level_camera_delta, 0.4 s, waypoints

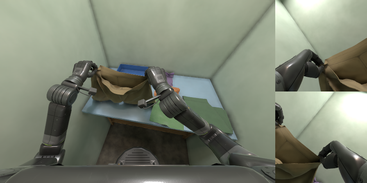R 52 319 372, -20 65 74, -16 -76 63, 0, tips 11 50 120, 21 52 124, 4 58 127, -12 50 122, -28 51 109. L -238 321 424, 10 64 76, -8 76 -64, 0, tips 15 -46 121, 18 -60 126, 4 -57 125, -12 -51 122, -28 -54 110. Base. Head 0 50. Camera 666, 0 77 64, 100 0 0

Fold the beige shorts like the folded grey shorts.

R497559485488500496500t508521489i498485493m501489493r500500500l500501500 L497558486487500502500t505476487i501522491m501509496r500500500l500499500 B500500500 E500500
